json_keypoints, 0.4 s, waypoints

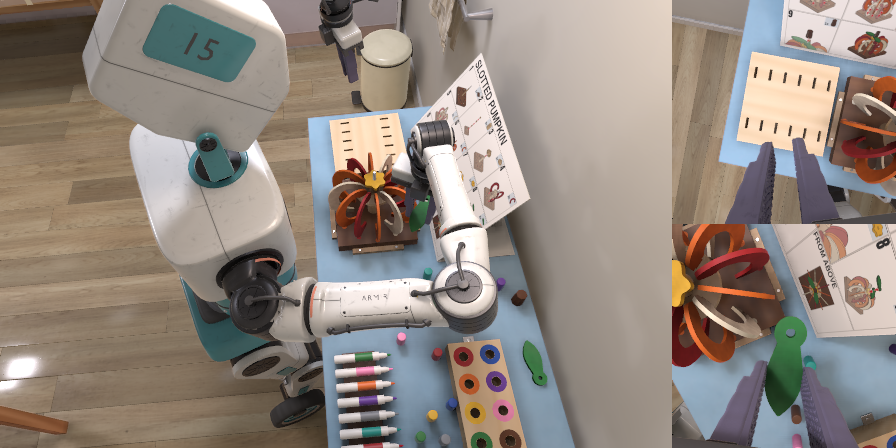R 430 -102 216, 1 0 -100, 63 -78 1, 35. L 444 281 304, 14 0 -99, 0 -100 0, 19. Base. Camera 83 -537 1138, 16 47 -87, 91 -41 -6
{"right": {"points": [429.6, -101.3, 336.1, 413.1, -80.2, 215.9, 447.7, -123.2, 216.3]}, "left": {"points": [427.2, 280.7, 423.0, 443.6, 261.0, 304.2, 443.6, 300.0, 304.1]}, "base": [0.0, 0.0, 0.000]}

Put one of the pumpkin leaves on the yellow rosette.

{"right": {"points": [369.6, 21.2, 357.4, 362.1, 28.5, 237.4, 377.9, 15.1, 237.4]}, "left": {"points": [427.1, 280.8, 422.9, 443.6, 261.1, 304.1, 443.5, 300.1, 304.0]}}
